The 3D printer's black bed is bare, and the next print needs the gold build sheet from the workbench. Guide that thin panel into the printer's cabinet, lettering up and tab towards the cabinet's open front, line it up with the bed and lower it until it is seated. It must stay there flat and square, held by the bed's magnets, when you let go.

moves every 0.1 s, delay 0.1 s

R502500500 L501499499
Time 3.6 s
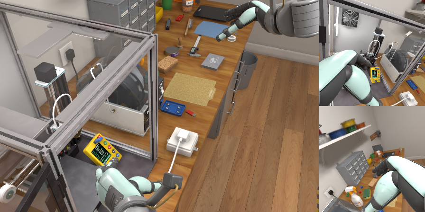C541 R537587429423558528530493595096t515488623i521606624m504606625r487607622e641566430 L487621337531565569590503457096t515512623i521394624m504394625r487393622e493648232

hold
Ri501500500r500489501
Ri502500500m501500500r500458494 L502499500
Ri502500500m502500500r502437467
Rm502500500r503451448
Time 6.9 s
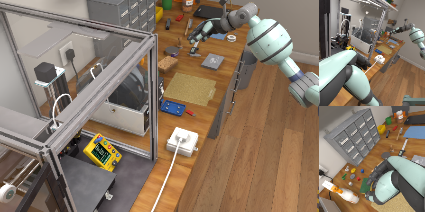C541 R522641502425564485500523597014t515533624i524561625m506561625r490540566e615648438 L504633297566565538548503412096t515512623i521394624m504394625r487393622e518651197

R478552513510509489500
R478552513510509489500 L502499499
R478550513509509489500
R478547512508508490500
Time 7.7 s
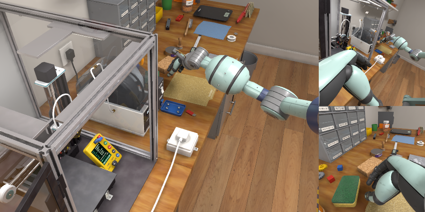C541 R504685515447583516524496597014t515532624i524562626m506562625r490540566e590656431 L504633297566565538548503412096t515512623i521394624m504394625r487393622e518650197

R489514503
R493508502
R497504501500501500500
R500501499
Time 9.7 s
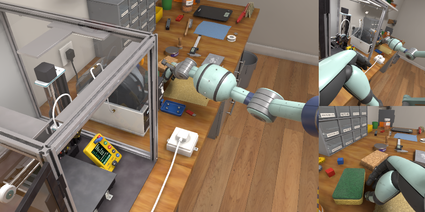C541 R500695517449584518526495597014t515532624i524562626m506562625r490540566e583656429 L504633297566565538548503412096t515512623i521394624m504394625r487393622e518650197

R503504498
R503504499
R503504498
R502503498
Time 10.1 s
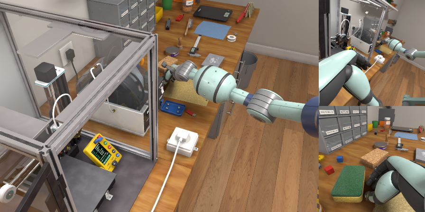C541 R500697517449584518526495597014t515532624i524562626m506562625r490540566e583656429 L504633297566565538548503412096t515512623i521394624m504394625r487393622e518650197

R503504498
R503505498
R503499498 L502500499
Rm500501501
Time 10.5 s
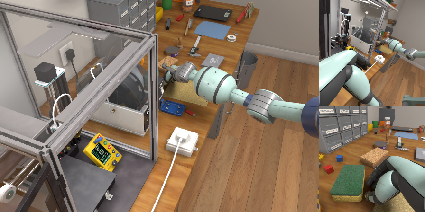C541 R500698517449584518525495597014t515532624i524562626m506561625r490540566e583656428 L504633297566565538548503412096t515512623i521394624m504394625r487393622e518650197

R502499499
hold
hold
hold
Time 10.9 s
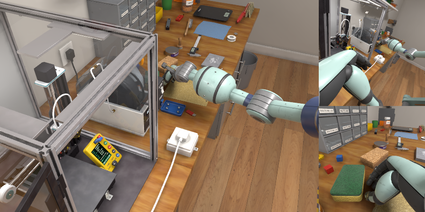C541 R500698517449584518526495597014t515532624i524562626m506561625r490540566e582656428 L504633297566565538548503412096t515512623i521394624m504394625r487393622e519651197

R506500497
R511501495
R518501494
R524502492
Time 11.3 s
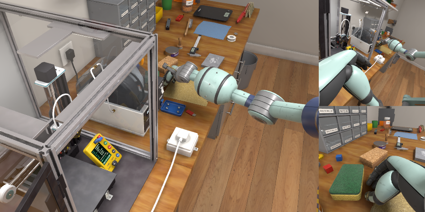C541 R502697516449584518525495597014t515532624i524562626m506561625r490540566e587658428 L504633297566565538548503412096t515512623i521394624m504394625r487393622e519650197

R528502491
R529502490
R528502490
R527503491
